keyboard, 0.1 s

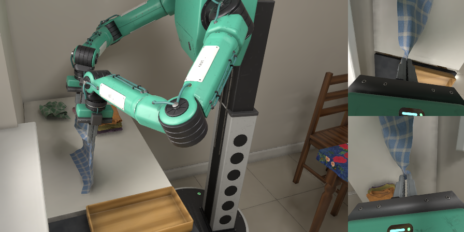R -329 632 1162, -17 98 -6, -91 -18 -38, 6. L -238 634 946, -15 99 -6, 91 17 37, 2. Base. Camera 1633, 3 49 87, 100 -7 0

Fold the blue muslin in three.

R> d9 f8 w3 x2 L> d8 f9 w3 x2
